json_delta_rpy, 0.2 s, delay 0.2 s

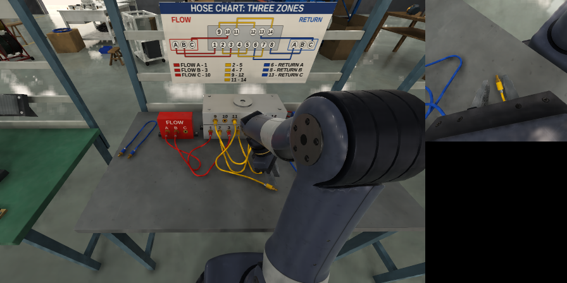R 371 -69 72, -27 -43 -86, -85 53 0, 32. Base. Head 0 44. Camera 23 153 585, 72 0 -69, 0 -100 0

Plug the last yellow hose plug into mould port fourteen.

{"arm": {"position": {"x": 1.7, "y": 1.3, "z": -21.3}, "rotation": {"roll": 0.5, "pitch": 0.1, "yaw": 0.3}}}
